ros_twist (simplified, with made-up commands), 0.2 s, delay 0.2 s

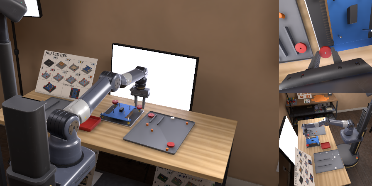R 746 -88 49, 0 0 -100, -6 100 0, 38. Base. Camera -966 -744 976, 85 33 -42, 37 -93 3

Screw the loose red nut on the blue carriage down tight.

twist: {linear: {x: -0.002, y: 0.000, z: -0.002}, angular: {x: 0.00, y: 0.00, z: 1.55}}
gripper: {position: 0.049}
cmd_vel: {linear: {x: 0.000, y: 0.000}, angular: {z: 0.00}}
